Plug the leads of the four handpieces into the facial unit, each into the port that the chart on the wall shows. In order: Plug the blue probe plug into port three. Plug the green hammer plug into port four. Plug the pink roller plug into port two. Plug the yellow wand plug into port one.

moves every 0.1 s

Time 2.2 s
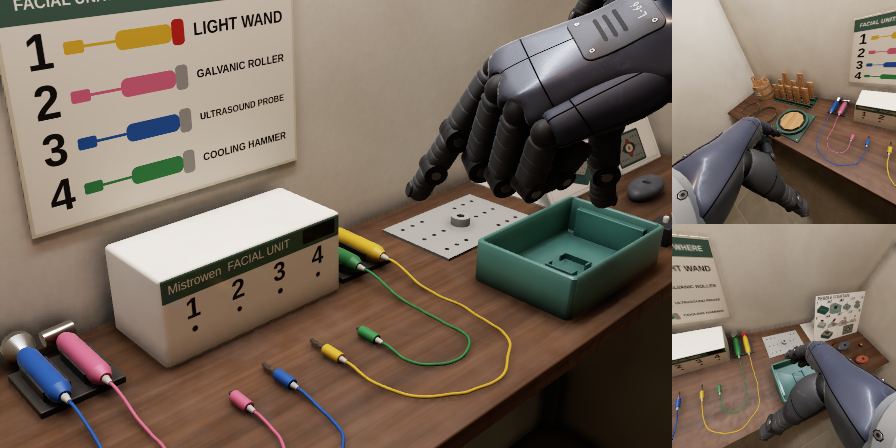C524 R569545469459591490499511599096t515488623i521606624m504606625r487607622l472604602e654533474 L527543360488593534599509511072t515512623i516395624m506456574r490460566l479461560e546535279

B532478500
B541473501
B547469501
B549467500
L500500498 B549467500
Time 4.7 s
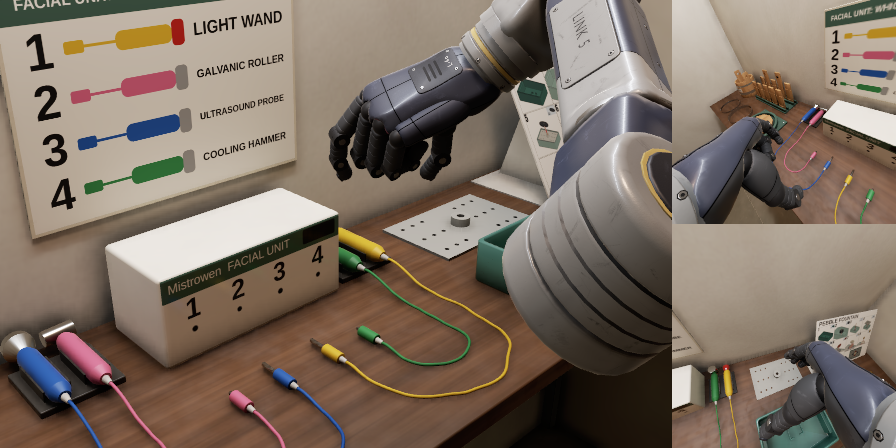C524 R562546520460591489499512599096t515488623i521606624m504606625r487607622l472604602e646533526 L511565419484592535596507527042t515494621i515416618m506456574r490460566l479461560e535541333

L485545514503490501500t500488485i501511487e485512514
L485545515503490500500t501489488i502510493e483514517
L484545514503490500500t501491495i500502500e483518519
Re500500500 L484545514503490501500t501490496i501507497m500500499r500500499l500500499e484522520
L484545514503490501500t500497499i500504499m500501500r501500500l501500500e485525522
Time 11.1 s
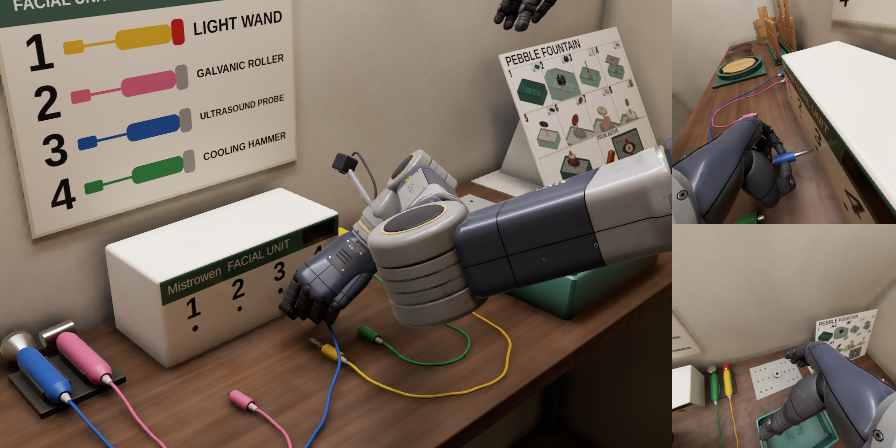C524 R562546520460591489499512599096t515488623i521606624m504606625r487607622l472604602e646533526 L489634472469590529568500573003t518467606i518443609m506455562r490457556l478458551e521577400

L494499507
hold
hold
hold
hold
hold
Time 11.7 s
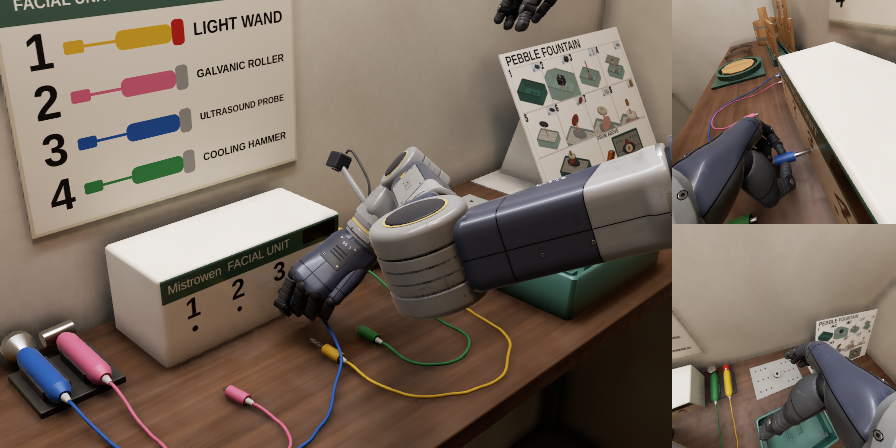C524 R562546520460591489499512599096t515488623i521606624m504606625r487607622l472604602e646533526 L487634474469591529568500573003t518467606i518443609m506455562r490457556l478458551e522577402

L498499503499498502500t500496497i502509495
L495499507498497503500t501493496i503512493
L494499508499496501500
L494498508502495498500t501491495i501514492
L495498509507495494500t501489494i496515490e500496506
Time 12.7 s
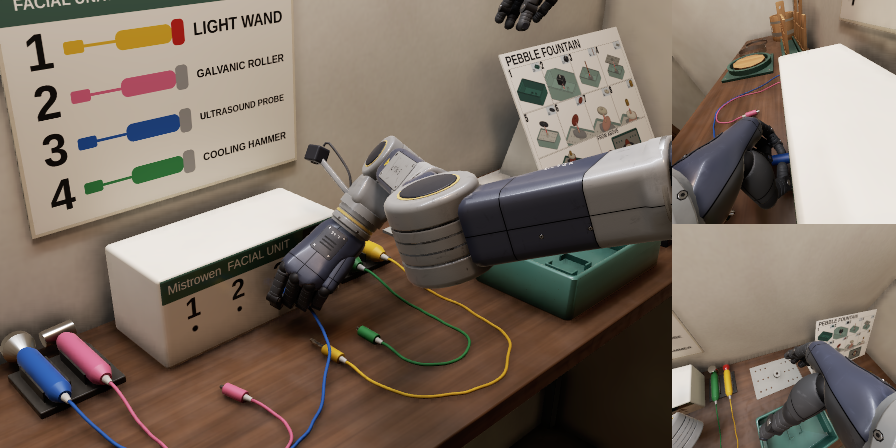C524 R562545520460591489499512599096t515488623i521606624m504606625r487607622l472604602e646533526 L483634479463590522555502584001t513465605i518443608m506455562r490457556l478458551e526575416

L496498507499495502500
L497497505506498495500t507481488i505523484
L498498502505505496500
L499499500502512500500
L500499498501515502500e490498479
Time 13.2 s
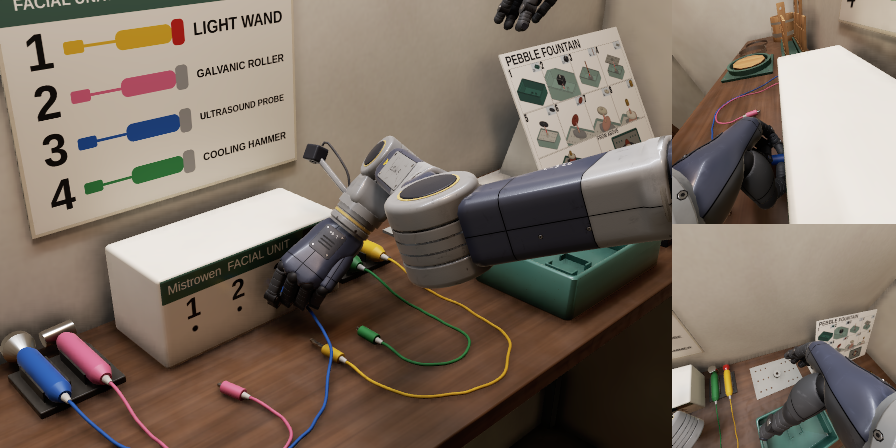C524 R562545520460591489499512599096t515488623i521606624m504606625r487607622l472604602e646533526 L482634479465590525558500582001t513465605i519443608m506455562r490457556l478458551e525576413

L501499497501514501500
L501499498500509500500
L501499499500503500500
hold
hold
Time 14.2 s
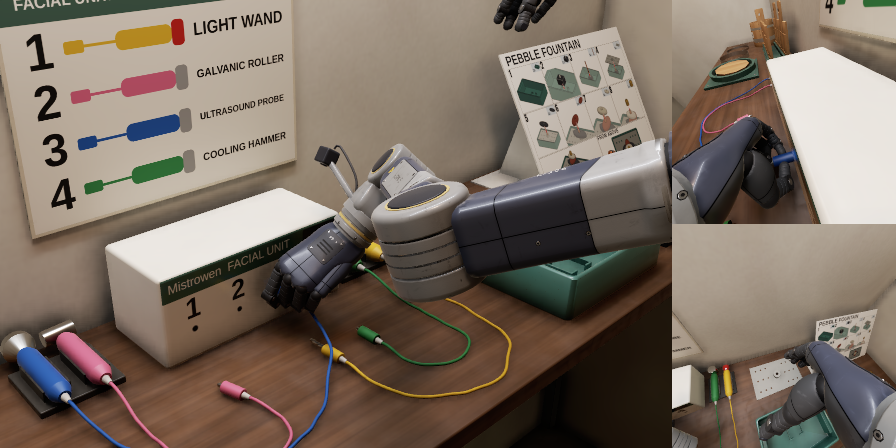C524 R562546520460591489499512599096t515488623i521606624m504606625r487607622l472604602e646533526 L483634479467589530568500573003t516466606i518443609m506454561r490456555l478457550e522575407

Lt503487493i504517490
Lt502489494i503514492
L501500499t501496499i501505498m500499500l500499500
L501500500t500501500i500499500m500499499r500500499l500499499
Lt500502500i499498500
Lt500504500i499497499
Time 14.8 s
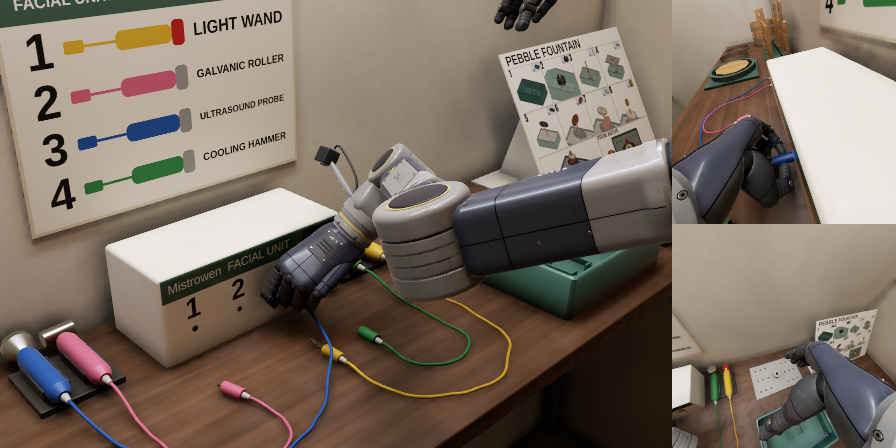C524 R562546520459591489499512599096t515488623i521606624m504606625r487607622l472604602e646533526 L483634479467590530568500573005t516468607i518441610m506454561r489457555l477457550e522575407

Lt500504500i499496499
L500499499t500511500i499488498m500501505r500501504l501502503
Lt501507500i499490499r501503508l501503506
Lt501503500i500494499m500503508l501502505
L501497499i500499500m500500506r500501503l501502506
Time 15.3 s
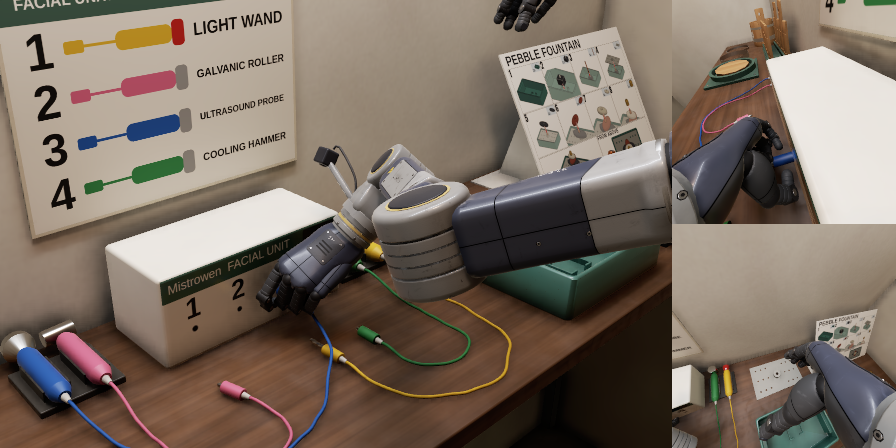C524 R562546520460591489499512599096t515488623i521606624m504606625r487607622l472604602e646533526 L483634479467590530568500573019t517477607i517430608m506456566r490459561l478460555e522575407

L503489497m500500506r500500502l501501504
L506481495m500500505r500500502l501501504
L511478492
L516479490500501501500r500500502
L526484488501503501500r500500502e496498487
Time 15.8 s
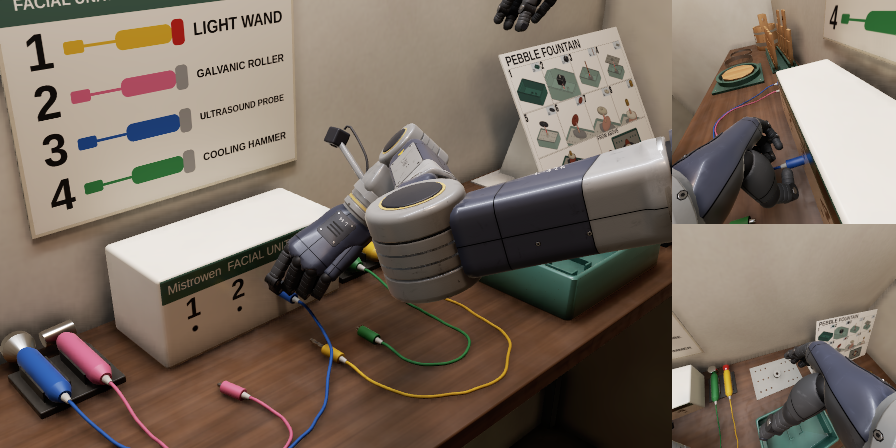C524 R562546520460591489499512599096t515488623i521606624m504606625r487607622l472604602e646533526 L487625476467589531569500573017t517476607i517430608m506456574r490459564l479461559e520573403

L535490485502504501500e497501485
L540499484502504501500e500507487
L541509484501504501500r500500501e503512490
L538518485501503501500e505516493
L532524487501502501500e506517495
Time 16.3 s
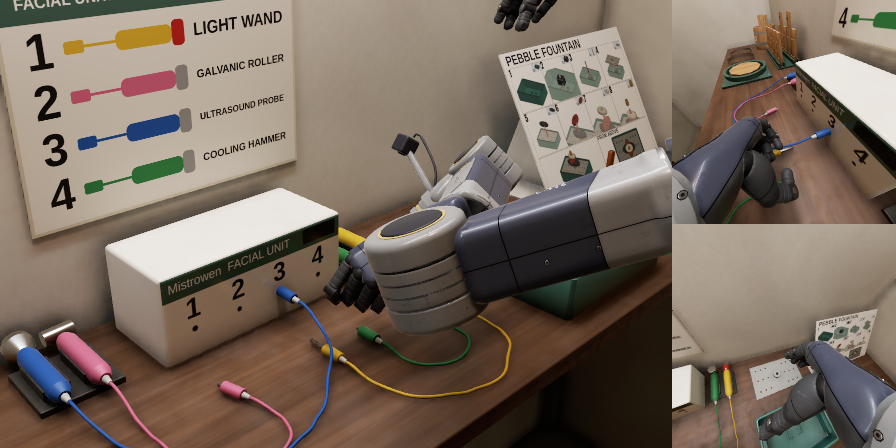C524 R562546520460591489499512599096t515488623i521606624m504606625r487607622l472604602e646533526 L507627468467587536574500568017t517476607i517430608m506456574r490460566l479461560e520578396

L520525492500502501500e506515497
L508523497e505511499
L501514499e503505500
L501505499
hold
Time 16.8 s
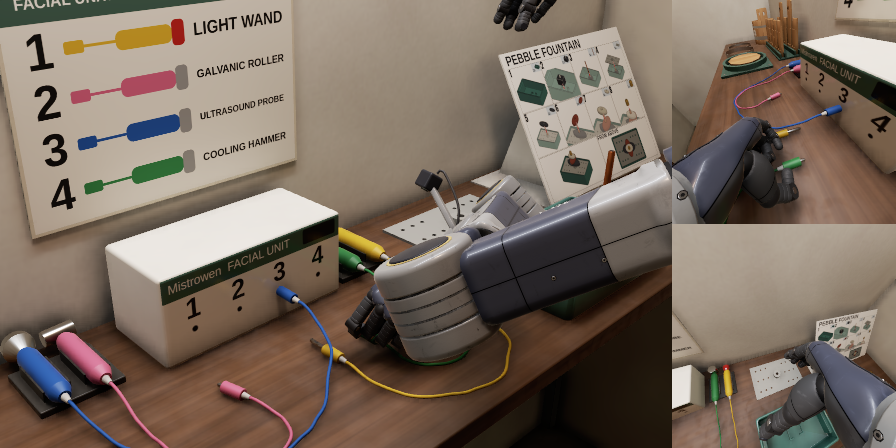C524 R562546520460591489499512599096t515488623i521606624m504606625r487607622l472604602e646533526 L512636466467587536575500566017t517476607i517430608m506456574r490460566l479461560e523583395

hold
L498508503500499500500t500496500i500504500
L495517505t500495500i500505500
L497517504i501505500
L499511502i501505500
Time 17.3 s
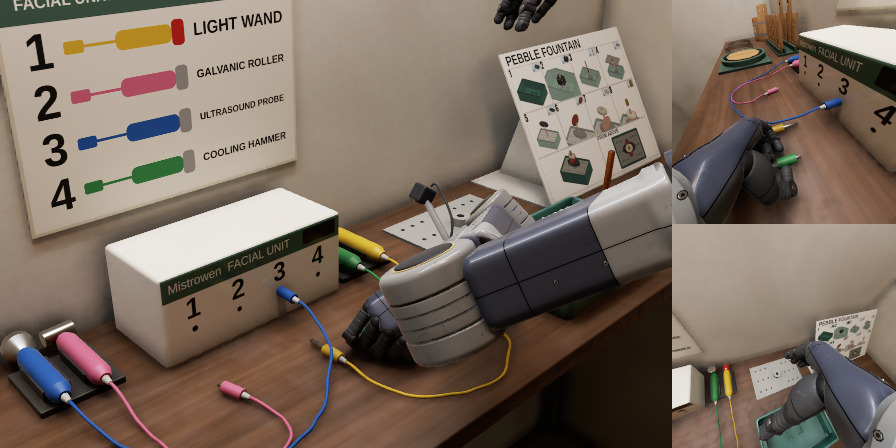C524 R562546520460591489499512599096t515488623i521606624m504606625r487607622l472604602e646533526 L511642467467587536574500567011t517471607i517434608m506456574r490460566l479461560e524585396

L500505501i501505500
L501501499500499499500t500499500i500505500
Lt500498500i500505500
L500501499500500500500t500497500i500505500
Lt500496500i501505500
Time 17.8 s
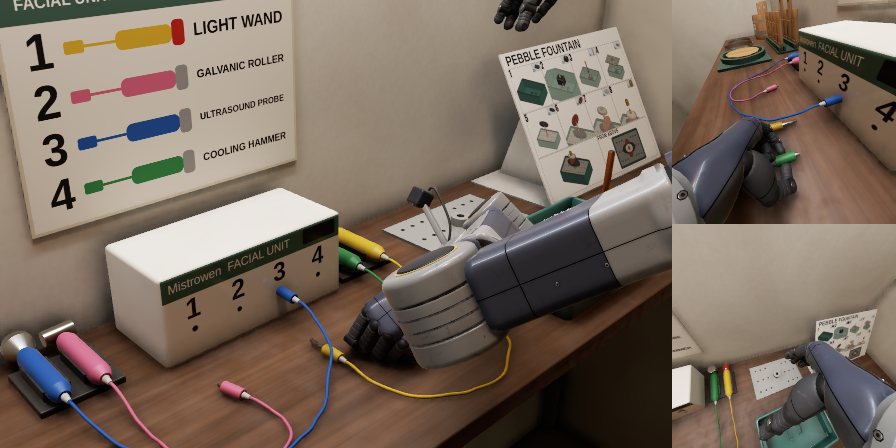C524 R562546520460591489499512599096t515488623i521606624m504606625r487607622l472604602e646533526 L511643467467587536574500568005t518469606i518441608m506456574r490460566l479461560e525586396

Lt499500500i500501500
L501499500t500495498i501505497m500500499r500500499l500500499
L501491500t501490495i502510494m500500497r500500497l500500497e497494502
L501480500t501488495i502511494l501500497e494490502
L500471500t501493497i501507497m500500497r500500497e494488501
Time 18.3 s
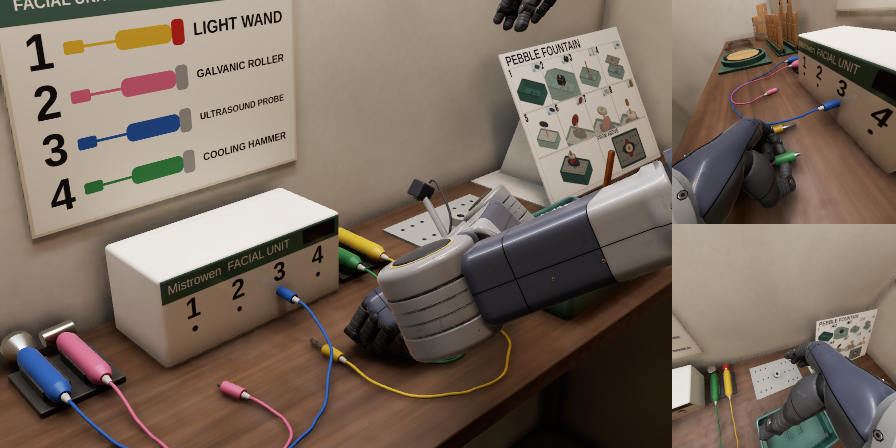C524 R562546520460591489499512599096t515488623i521606624m504606625r487607622l472604602e646533526 L511639468467587536574500567002t518467606i519443607m507456571r490460564l479461557e523584396

L499468503500499500500t501495498i501505498m500500497r500500497l501499497e495488505
L493476515498498499500m500500497e497487517
L487487527497497497500i501506497m500500497r500500497e502489530
L484497533497496497500m500500497r500500497l500500498e506492534
L483505533498497497500t500494497i501507496m500500497l500500498e508493534
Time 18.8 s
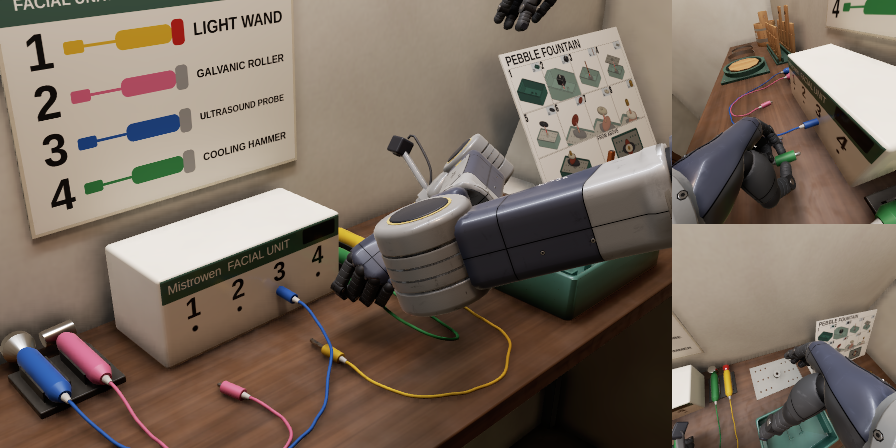C524 R562546520460591489499512599096t515488623i521606624m504606625r487607622l472604602e646533526 L505629478469590531571500571002t518467606i518442608m507456567r491460560l479460554e523578407

L485510524499498499500t500493496i502509495m500500497r500499497l500500498e508497525
L488510514t500491496i502510495l500499498
L494506505t501490495i502511494m500499498
Lt501492496i502509495r499499499
L501500499t501493496l500499499
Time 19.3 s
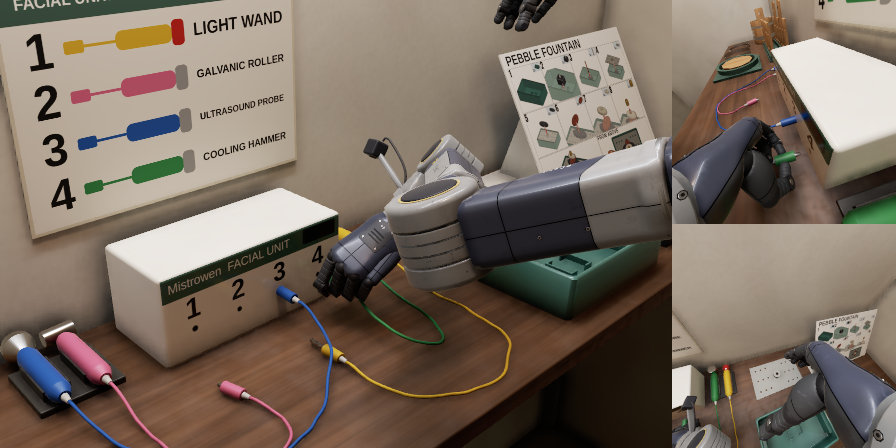C524 R562546520460591489499512599096t515488623i521606624m504606625r487607622l472604602e646533526 L500633485469590530569500572002t517467606i518443608m507456563r490459557l479459551e526577414

Lt501496498i501506497m500499499r499499499
Lr500499499
L500499500
L498499503500497500500r500499500
L496500506500493500500
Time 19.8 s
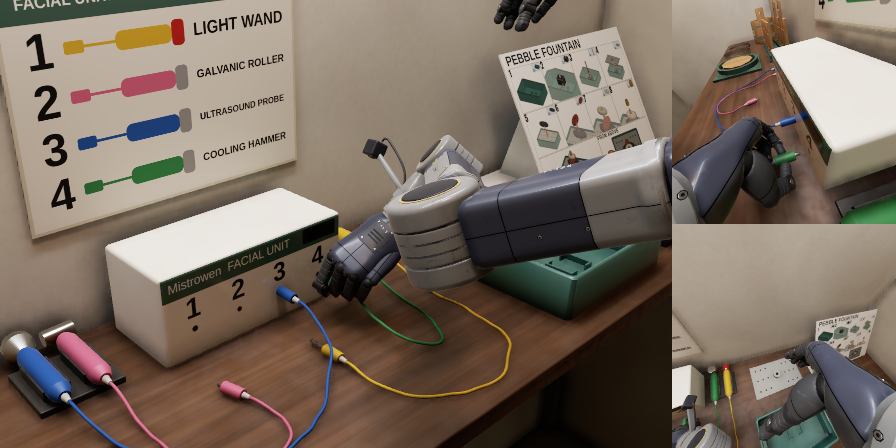C524 R562546520460591489499512599096t515488623i521606624m504606625r487607622l472604602e646533526 L500634486469590529568500573003t518467606i518442608m507455562r490457556l478458550e526577416

L495500507
L495499507
L497499503
L499499500
Lt501494497i502507496
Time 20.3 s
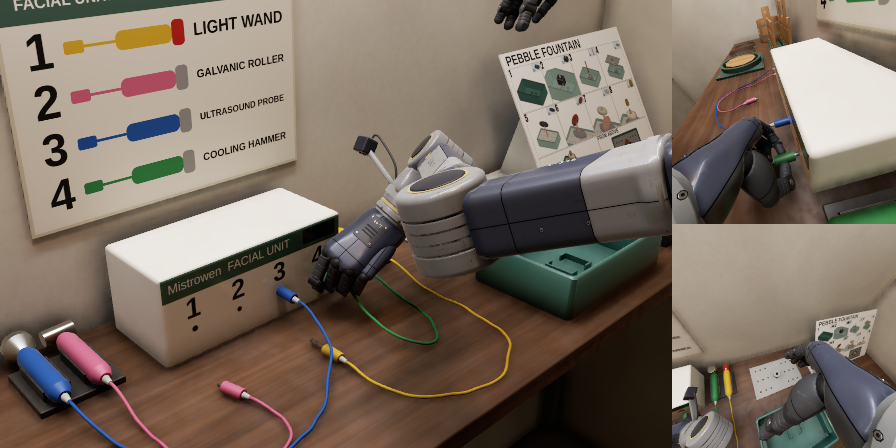C524 R562546520459591489499512599096t515488623i521606624m504606625r487607622l472604602e646533526 L498634489467590528565500576003t517467606i518442608m507455562r490457556l478458550e528577420

Lt501493496i502509495
L500500500500499500500t501490495i502511494m500501501l500500501
L499500501502497498500t503484491i503517489
L498499502503496497500t503479487i504521485
L497499503505495495500
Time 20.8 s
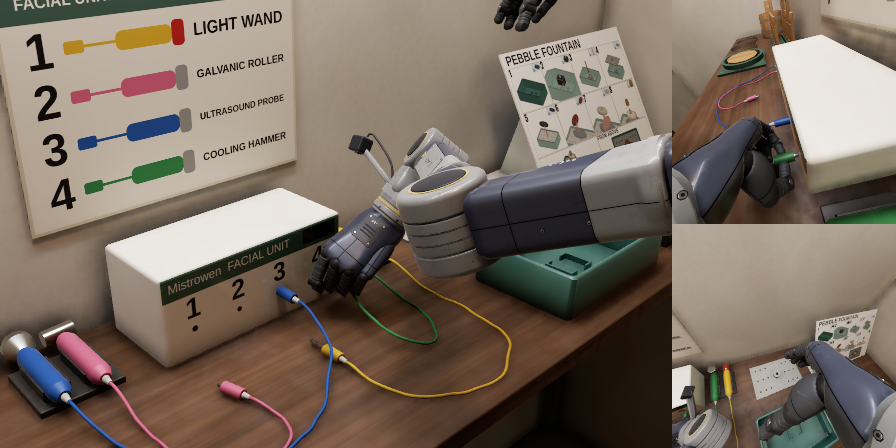C524 R562546520460591489499512599096t515488623i521606624m504606625r487607622l472604602e646533526 L497634489469591528562497578002t516466606i519443607m507455563r490457556l478458551e529577420

L496499505505494494500t504478487i505521486
L496499506500494499500m500499499
L496499507495494506500
L495499508492494510500
L495499508492494510500
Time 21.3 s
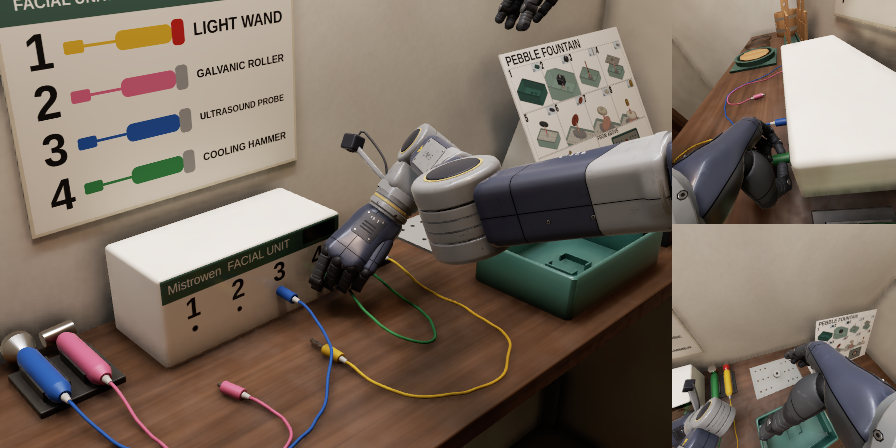C524 R562545520459591489499512599096t515488623i521606624m504606625r487607622l472604602e646533526 L496634491463590521552501585001t514465605i518443607m507455562r490457556l478458551e534576428

L496499507498495502500
L496498506506498495500
L496498503506505496500
L498499501503512501500e486499483
L499500499501514503500
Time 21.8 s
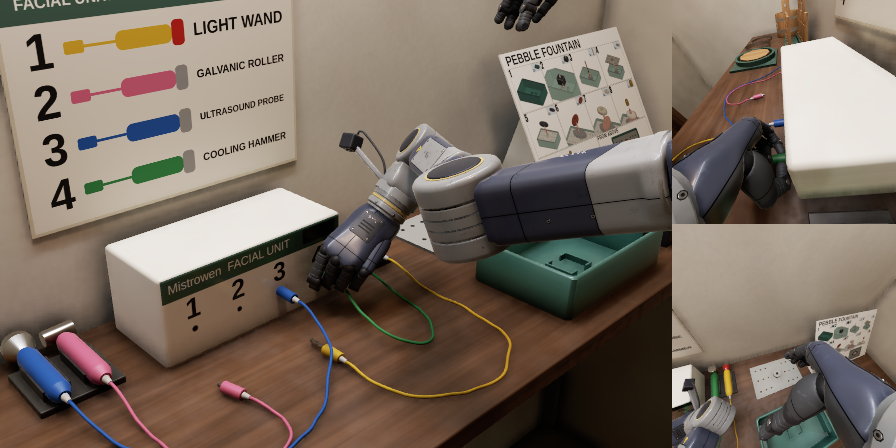C524 R562545520460591489499512599096t515488623i521606624m504606625r487607622l472604602e646533526 L496634491464590525555499584001t513465605i518442607m507455562r490457556l478458551e532576426

L501499499501513502500
L501499499501508501500
hold
hold
L502499500
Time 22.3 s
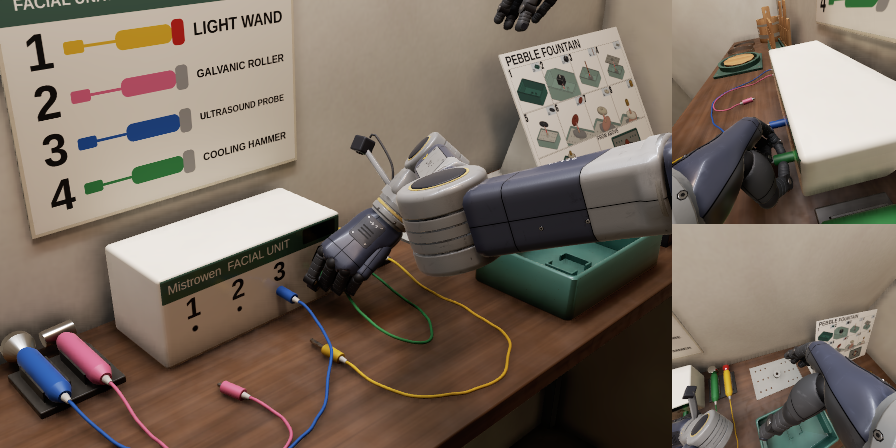C524 R562546520460591489499512599096t515488623i521606624m504606625r487607622l472604602e646533526 L496634491465589530564500577001t515465606i518443607m507455562r490457556l478458551e529576421

L502499499
L502499498
Lt504480488i504521487l500500499
Lt503484491i503517491m500500499r500499499
Lt503488494i503513494l500499499
L502500499t502492496i501509496
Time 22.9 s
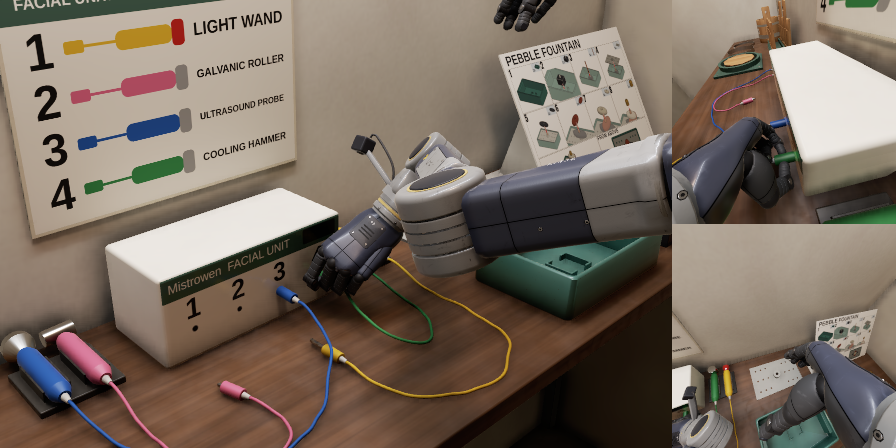C524 R562546520460591489499512599096t515488623i521606624m504606625r487607622l472604602e646533526 L496634490465589530564500576002t516466606i518443608m507455562r490456556l478458550e528576420

L501500500t500497498i501504498m500500501r500501500l500500501
L500500501t500500499i501500500m500500501r500501501l500501501
Lt500502499i501499499
Lt500503500i500498499
Lt500505501i499497499
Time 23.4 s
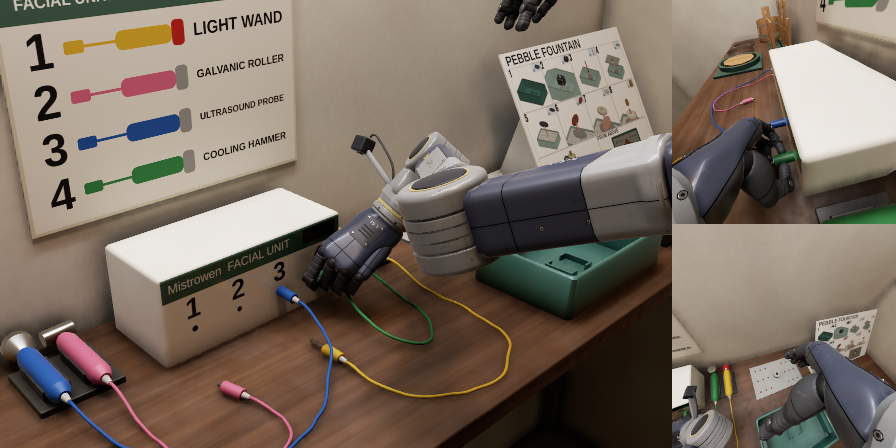C524 R562546520460591489499512599096t515488623i521606624m504606625r487607622l472604602e646533526 L496634491465589530564500576006t516468606i519440608m507455562r490457556l477459551e529576420

Lt500511502i498489500m500501505r500501502l501502502
L501499499t500507501i498489500m500502507r500502506l501501502
Lt501504499i499493500m500502507r500502506l501502506
Lm500501507r500501503l501501504
Lt501499499i500501500r500500502
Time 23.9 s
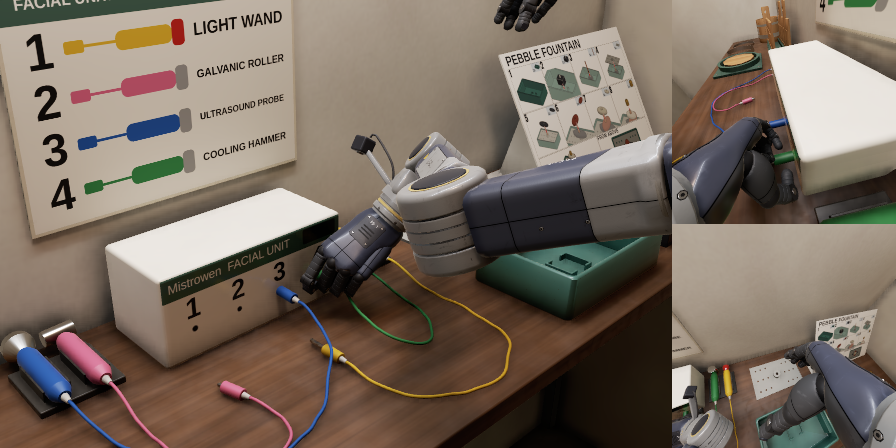C524 R562546520460591489499512599096t515488623i521606624m504606625r487607622l472604602e646533526 L496634491465589530564500576018t516476606i517429608m507457571r490459562l478461556e529576420

Lr500500502l500500502
L500500498m500499502l500500502
Lm499499502r500500502
Lm499499502r500500502l501500502
hold
Lm500500502
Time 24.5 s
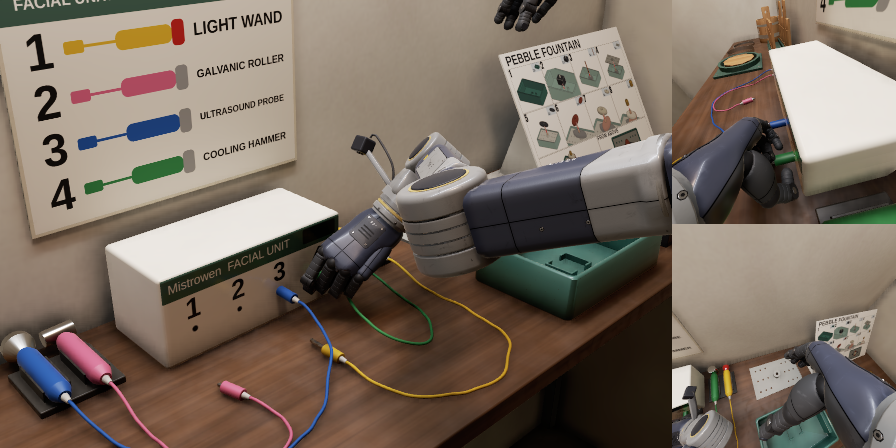C524 R562546520460591489499512599096t515488623i521606624m504606625r487607622l472604602e646533526 L496634490465589530564500576017t517475606i517430608m506456573r490459565l479461559e529577420

L502494498m500500502
L504483495
L504476489
L500476483m500500499
L493480474501498501500e487492478
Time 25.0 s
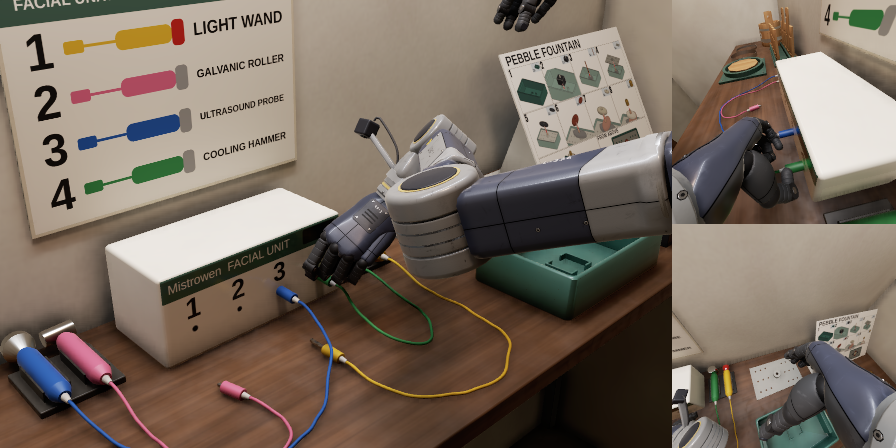C524 R562546520460591489499512599096t515488623i521606624m504606625r487607622l472604602e646533526 L497625486465589530564500576017t517475606i517430608m506456575r490459566l479461560e525574415

L484485464501497501500e486495470
L479488458501497501500e487498464
L477489455501496501500e489498461
L477492454500496502500e491496460
L477499455500497502500
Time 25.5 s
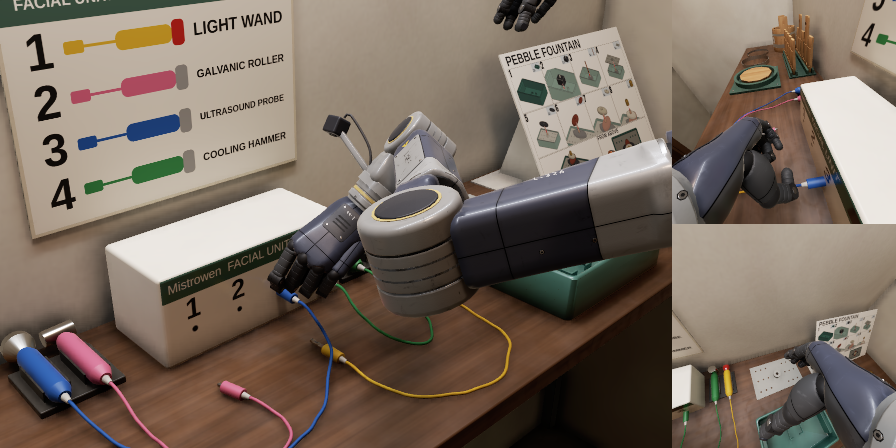C524 R562546520460591489499512599096t515488623i521606624m504606625r487607622l472604602e646533526 L485619464461587529559500580017t517475606i517430608m506456574r490459566l479461560e518572394

L478508456501497501500
L480515457501497501500e503507463
L480520458500497501500e505506466
L481523460500497501500e507508469
L486524469501498501500e507509478
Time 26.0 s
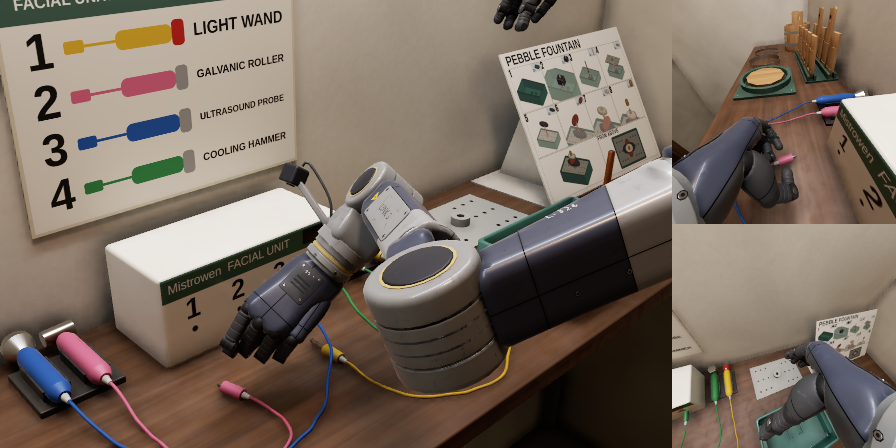C524 R562546520460591489499512599096t515488623i521606624m504606625r487607622l472604602e646533526 L473628440458586528555500584017t517475606i517430608m506456574r490459566l479461560e520576373

L493526484e506510491
L499520495
L502509500
L501501500
hold
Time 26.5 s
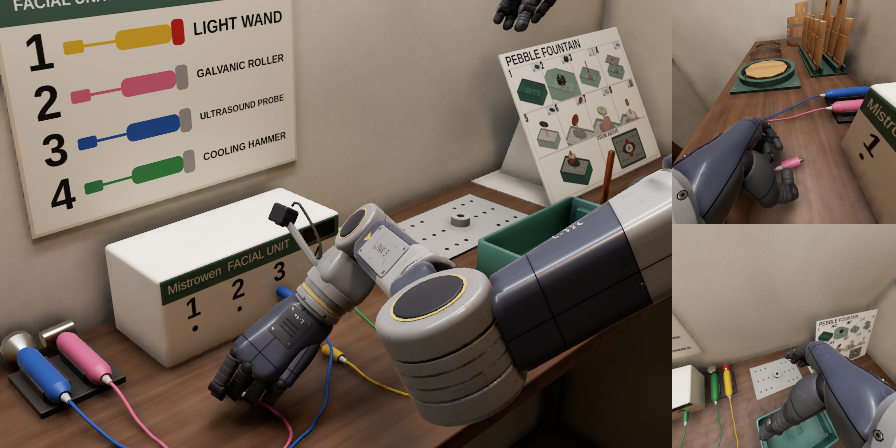C524 R562546520460591489499512599096t515488623i521606624m504606625r487607622l472604602e646533526 L470636436457586528554500584017t517475606i517430608m506456574r490459566l479461560e522579370

hold
hold
hold
L502498501
hold
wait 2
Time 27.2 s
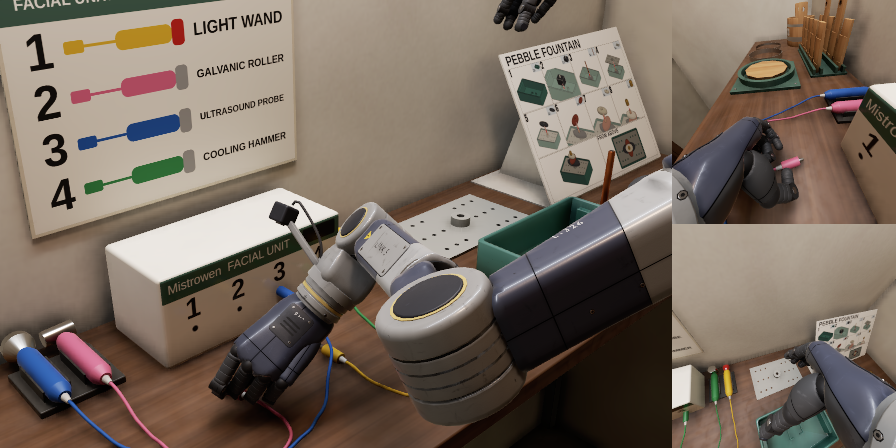C524 R562546520460591489499512599096t515488623i521606624m504606625r487607622l472604602e646533526 L471636437457586528554499584017t517475606i517430608m506456574r490459566l479461560e522579370

L498509501t501495500i501505500
L495518502500499501500
L496517502i501505500
L498511501t500498500i500505500
L500505500500500500500i500505500
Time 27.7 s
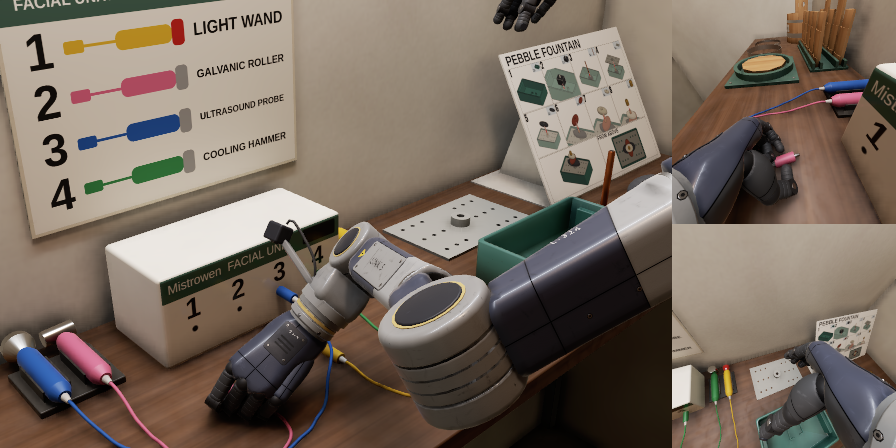C524 R562546520460591489499512599096t515488623i521606624m504606625r487607622l472604602e646533526 L468643437456586528554500584009t518471606i518436608m506457574r490459566l479461560e523582373

Li500505500
Lt499504500i500505500
Li500505500
Li501505500
Li501505500
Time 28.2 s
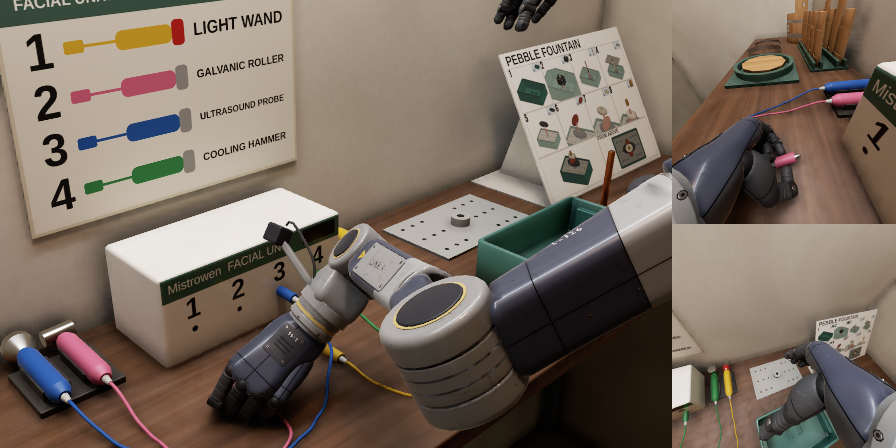C524 R562546520460591489499512599096t515488623i521606624m504606625r487607622l472604602e646533526 L468643437456586528554500584009t517473606i518443608m506457574r490459566l479461560e523582373

Li501505500
Li501505500
Lt500498500i500502499
L502500501t501493498i501506496m500500498r500500498l500500498
Lt501488496i502510493m500500497r500500497l500500497
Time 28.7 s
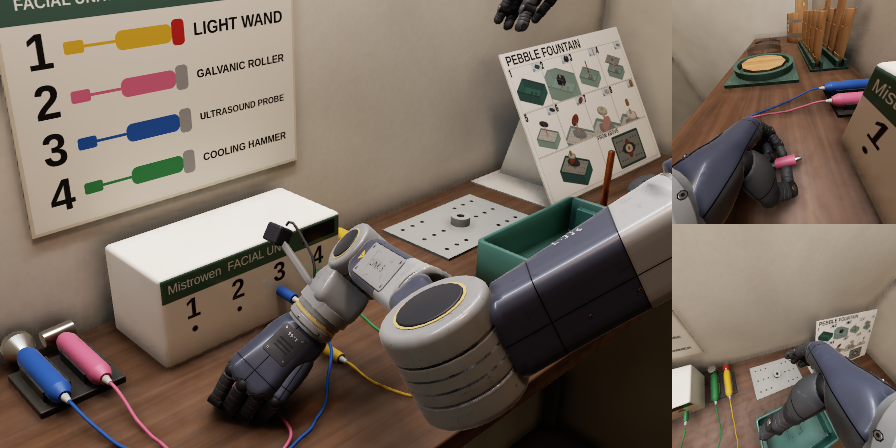C524 R562546520460591489499512599096t515488623i521606624m504606625r487607622l472604602e646533526 L469643438457586528554500584005t518472606i519446608m506457574r490459565l479461559e523582373

L501499500t501487495i502512492l501500497
L501499499t500490495i502512493m500500497r500500497l501499497
Lt500489494i503514492m500500497r500500497
Lt500492495i502513493m500500497l500500498
Lt500496497i501510495m500500497r500500497l500500498
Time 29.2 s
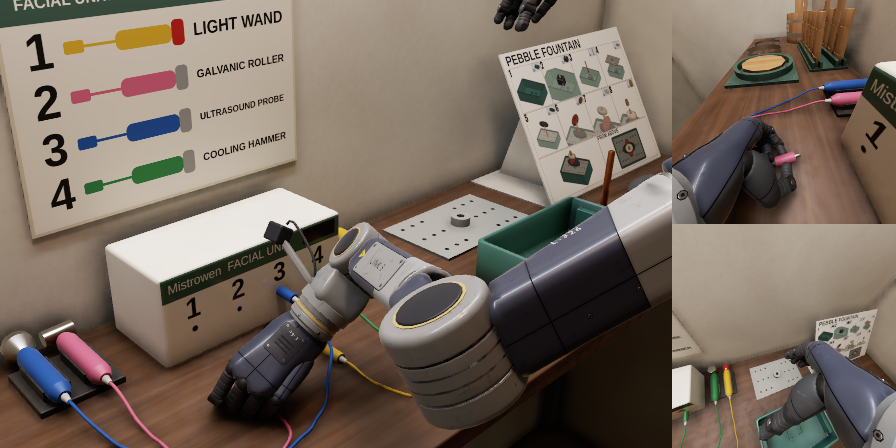C524 R562546520460591489499512599096t515488623i521606624m504606625r487607622l472604602e646533526 L469643438456586528554500584002t519468607i519444609m506456569r490459561l479460555e523582373

Lt500495496i502512494m500500497l500500498
L501498499t500492495i502514492m500500497r500499497l500499498e497496502
L501488499t500491494i503515491m500500497l500499498
L501476500t500493495i503514491
L503468503500501500500t499497497i502510494m500499498r499499498
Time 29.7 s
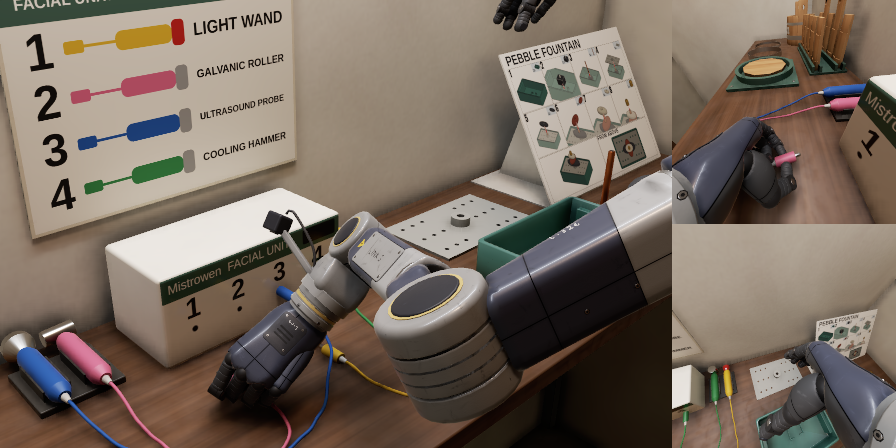C524 R562546520460591489499512599096t515488623i521606624m504606625r487607622l472604602e646533526 L468638437457586528554500584002t519467607i518444610m506456564r490459557l479459552e522580372

L506467509499503499500l500499499e493485504
L512478523498507498500e492487515
L518491537498511497500r500499499e494494525
L518500543498511497500e496498531
L513505541498510498500e498499532
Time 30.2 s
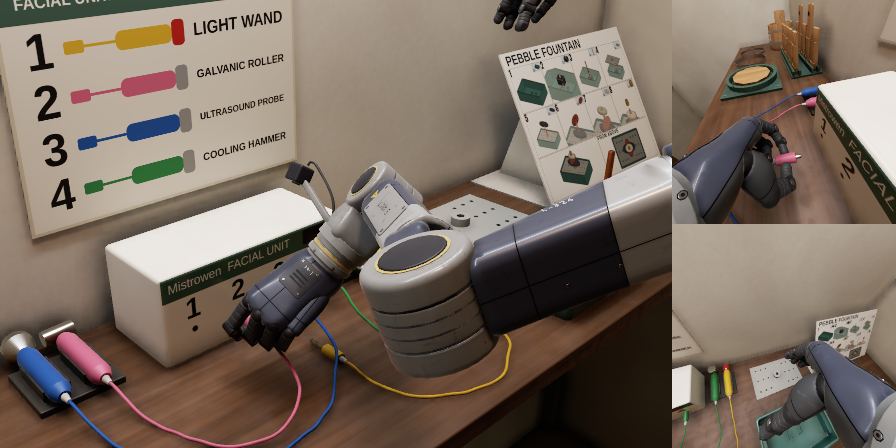C524 R562546520460591489499512599096t515488623i521606624m504606625r487607622l472604602e646533526 L475629452464588531565500576003t518468607i522444610m506455563r490458556l478458551e519575381

L503510530498507499500
L494513518
L493508508t501496497i499512493
L498502501501500500500t501495496i499513492
Lt501496497i499512493
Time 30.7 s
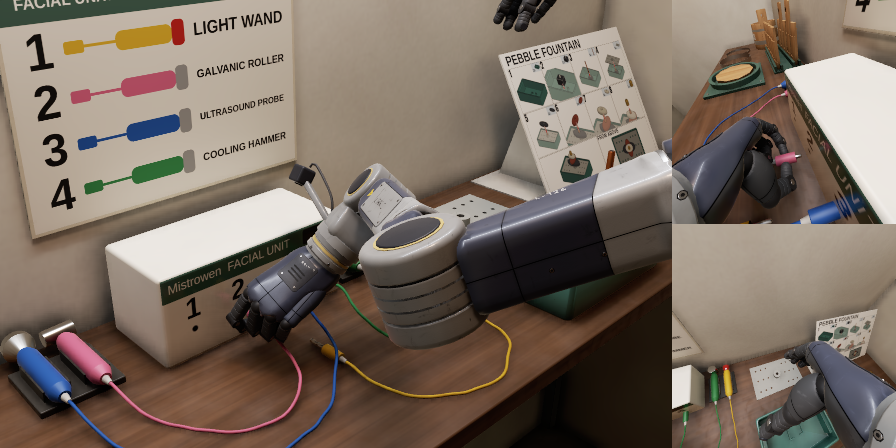C524 R562546520460591489499512599096t515488623i521606624m504606625r487607622l472604602e646533526 L474634462467589531569500572003t519468607i521444610m506455563r490457556l478458551e519576389

Lt500497498i499510494
Li501510494
hold
hold
hold
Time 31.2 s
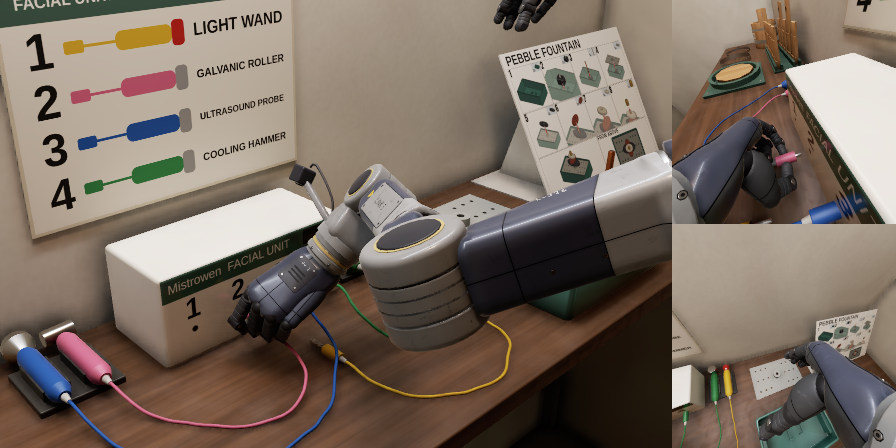C524 R562546520460591489499512599096t515488623i521606624m504606625r487607622l472604602e646533526 L474634462467589531569500572003t519468607i520444610m506455563r490457556l478458551e519576389

hold
hold
L498499503499499499500
L495499506497498498500
L494499507498499498500
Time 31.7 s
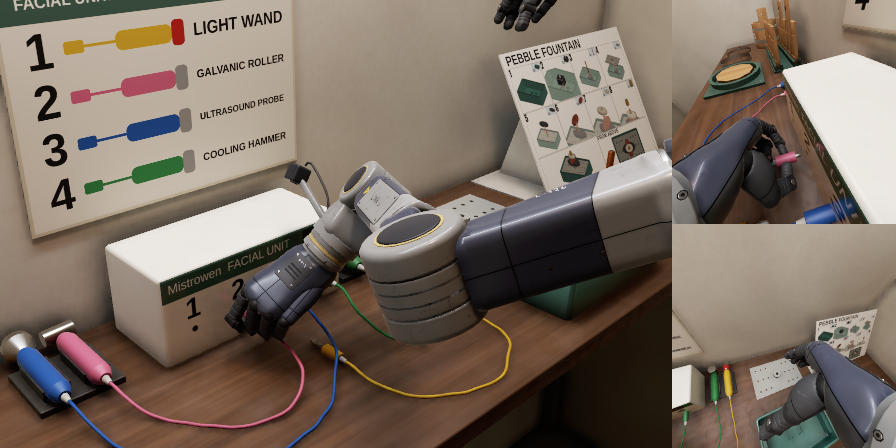C524 R562546520460591489499512599096t515488623i521606624m504606625r487607622l472604602e646533526 L473634463468590529568501573003t519468607i520444610m506455563r490457556l478458551e519576392

L495499506
L497498503
L500498501
Lt500496497i500512493
Lt501495496i501513492
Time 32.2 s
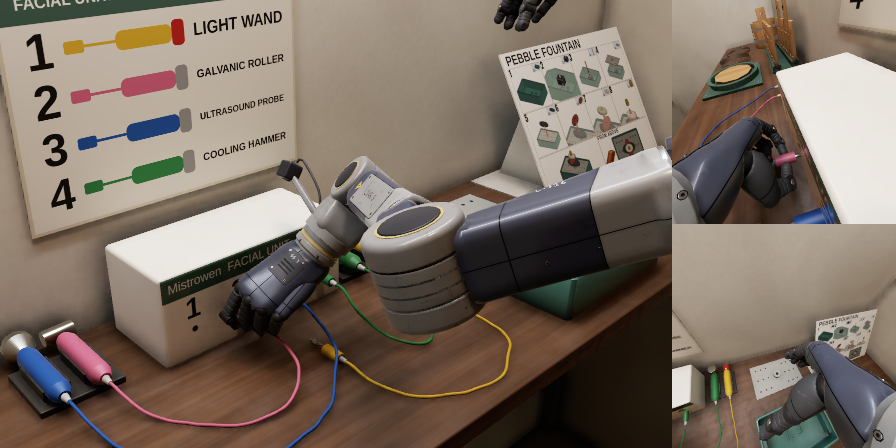C524 R562545520460591489499512599096t515488623i521606624m504606625r487607622l472604602e646533526 L472634464469591529568500573003t519468607i520444610m506455563r490457556l478458551e519575394

L501499501500499500500t500496497i501512493
L500499501501497499500t501493495i503514491
L499499502503495497500t501490494i504517489
L498499503505494495500t501488493i504519487
L497499504505494494500t502486492i505521485
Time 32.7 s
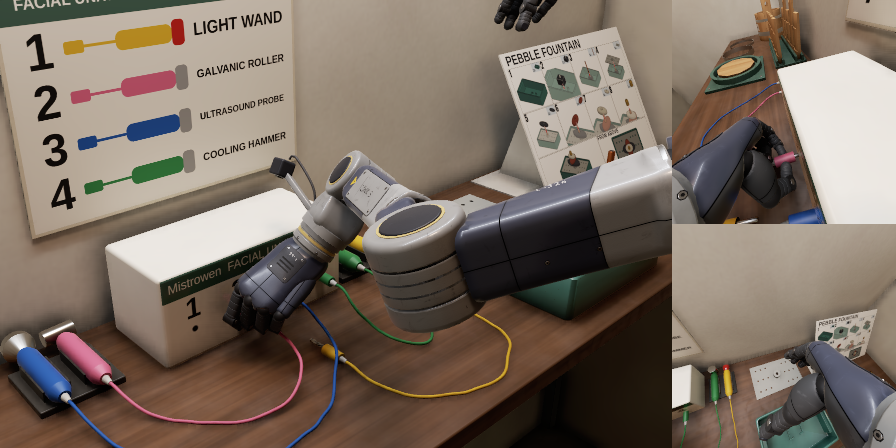C524 R562545520459591489499512599096t515488623i521606624m504606625r487607622l472604602e646533526 L472634466471591531563494577002t518467607i518444610m506455563r490457556l478458551e520576396

L496499505500493499500t502484490i505522483e501495518
L495499506494493506500t503481488i506524481
L494499507491493510500i506524480
L494498508492493510500
L494498508499494502500t504481488i506524482
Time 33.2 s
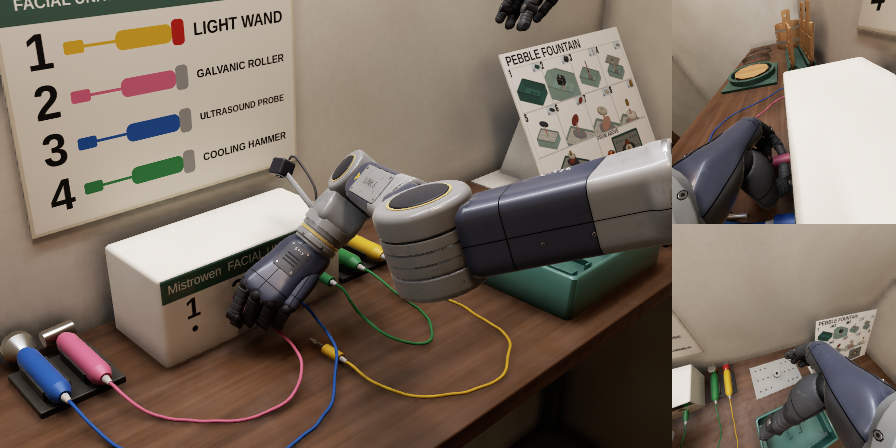C524 R562545520459591489499512599096t515488623i521606624m504606625r487607622l472604602e646533526 L471634466460590518552506585002t515466606i518444609m506455563r490457556l478458551e522575407

L494498507506498495500
L494498504505505496500
L497499501501512500500
L499499498500515502500e494498478
L501499498501515501500
